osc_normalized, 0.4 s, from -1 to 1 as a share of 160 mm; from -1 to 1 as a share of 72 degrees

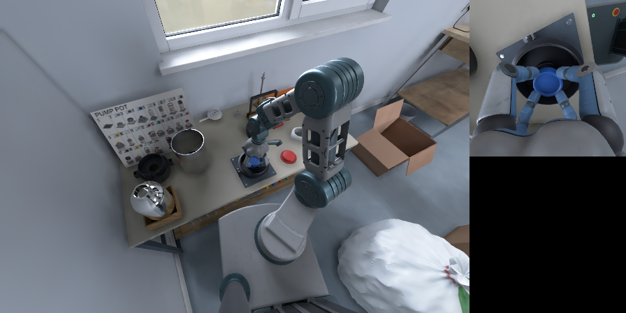R 425 -5 74, 0 1 -100, -62 79 1, 52, tips 0 -35 157, 35 0 157, 0 36 157, -35 0 157. Base. Camera 9 153 784, 53 -8 -84, -14 -99 0

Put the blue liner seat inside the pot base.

[-0.001, -0.007, -0.016, 0.000, 0.000, 0.000, 0.53, 0.000, 0.000, 0.000, 0.000, 0.000, 0.000, 0.000, 0.000, 0.000, 0.000, 0.000, 0.000, 0.000, 0.000, 0.000]
